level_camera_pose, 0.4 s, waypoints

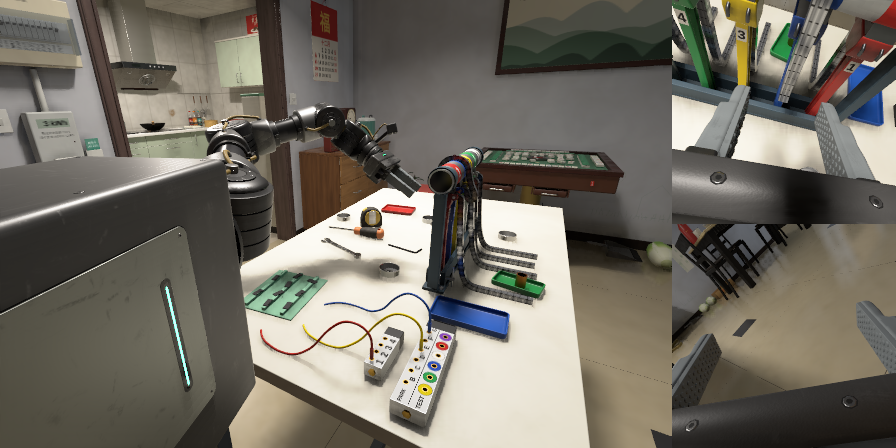R 153 702 -227, 96 7 27, 23 38 -90, 110. L 184 205 796, 73 56 -38, -46 0 -89, 54. Base. Camera 1166, -1 35 94, 100 2 0
R538676193596507527523538410110 L546551449573556462454500411054 B500500500

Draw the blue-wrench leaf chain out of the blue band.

L547560447571556457448500414054
